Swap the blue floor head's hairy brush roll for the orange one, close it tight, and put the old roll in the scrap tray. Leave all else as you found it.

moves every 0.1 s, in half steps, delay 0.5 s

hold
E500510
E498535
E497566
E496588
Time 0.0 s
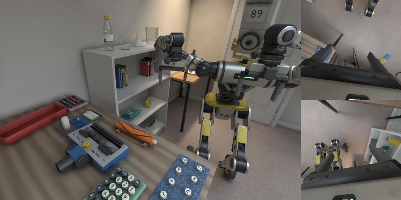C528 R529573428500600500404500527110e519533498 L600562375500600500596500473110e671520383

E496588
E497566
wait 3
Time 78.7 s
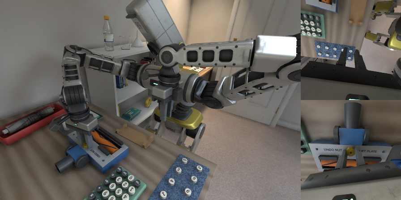C528 R440610357500600500418500557024e414538422 L516577359500600500563500578022e580515327

R500502500500608500500e512480498
R500502500500610500500
R500502500500602500500
R500502500500564500500
hold
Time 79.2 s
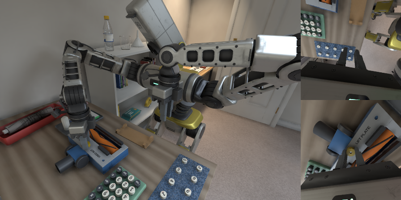C528 R441610357500600500505500600024e417533421 L516577359500600500563500578022e580515327

hold
hold
R500502500500478500512e500500500
R500502500500452500500
R500502500500422500500
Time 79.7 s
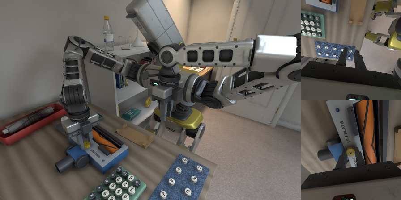C528 R440610357500600500568500573024e419529420 L516577359500600500563500578022e580515327

R500502500500400500500e488520504
R500502500498390499500
R500500500498388499500e488520504
R500500500500390500500
R501498498499390502500
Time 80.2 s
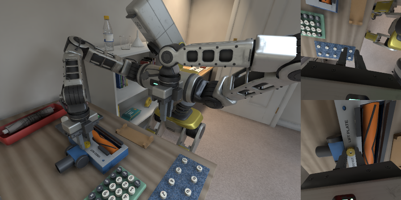C528 R440610357500600500542500591033e418531421 L516577359500600500563500578022e580515327

R500500500500390500500e493516501
R500500500500392500500
R500500500500392500500
R500500500500390500500e496514500
R500500500500390500500
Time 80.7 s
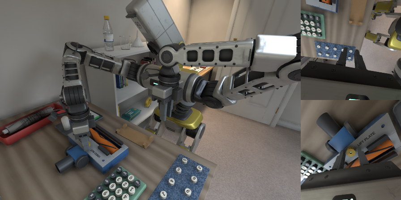C528 R441610356500600500443500582036e415536421 L516577359500600500563500578022e580514327

R500500500500390500500
R500502500500390500500e496512500
R498500499500392500500
R500500500499392502500
R500500500498390499500e494512504
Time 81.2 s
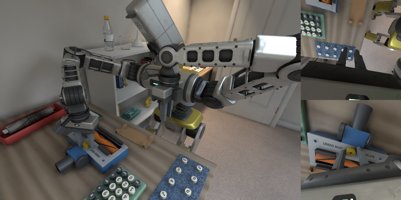C528 R441610357500600500401500484036e413540422 L516577359500600500563500578022e580515327

R500500500500390500500
R500500500500390500500e498508499
R500500500500390500500
R500500500500392500500
R500502500500392500500e497508501
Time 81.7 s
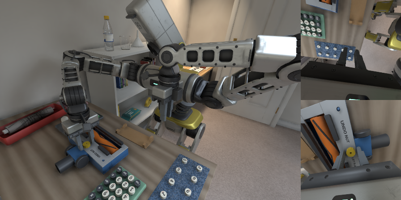C528 R441610357500600500453500412036e412544422 L516577359500600500563500578022e580515327

R500500500498390499500
R500498500498390499500
R500500500500390500500e497508501
R500500500499390502500
R500500500499398502500
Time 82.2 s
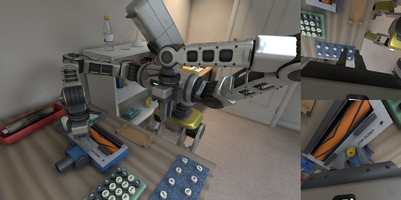C528 R441610357500600501551501414036e411547422 L516577359500600500563500578022e580515327

R500502500500436500500
hold
hold
hold
R500500500500522500464e502490501
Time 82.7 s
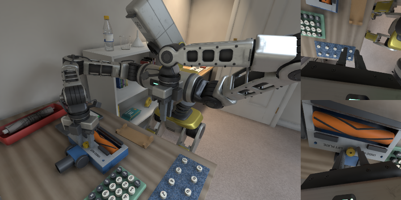C528 R441610357499600500600501497036e410550422 L516577359500600500563500578022e580515327

R500500500500548500500
R500498500500574500500
R500498500500592500500
R500500500500602500500e503490499
R500500500500604500500
